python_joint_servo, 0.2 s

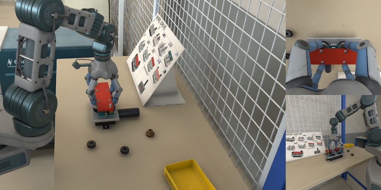R joints 44 -69 9 116 0 55 1, 480 25 95, 0 0 -100, 91 41 0, 92, tips 0 -56 157, 55 0 157, 0 55 157, -56 0 157. Torso joints 576. Base. Camera 24 -908 773, 48 69 -54, 84 -54 6
arm.servo_j([0.761, -1.197, 0.154, 2.028, 0.000, 0.959, 0.014])
arm.gripper.move(0.092)
arm.move_thumb(0.000, -0.056, 0.157)
arm.move_index(0.055, 0.000, 0.157)
arm.move_middle(0.000, 0.055, 0.157)
arm.move_ring(-0.056, 0.000, 0.157)
torso.move(0.576)
base.move(0.000, 0.000, 0.000)

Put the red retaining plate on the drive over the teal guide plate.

arm.servo_j([0.761, -1.196, 0.157, 2.027, -0.001, 0.959, 0.014])
arm.gripper.move(0.102)
arm.move_thumb(0.000, -0.060, 0.157)
arm.move_index(0.061, 0.000, 0.157)
arm.move_middle(0.000, 0.060, 0.157)
arm.move_ring(-0.061, 0.000, 0.157)
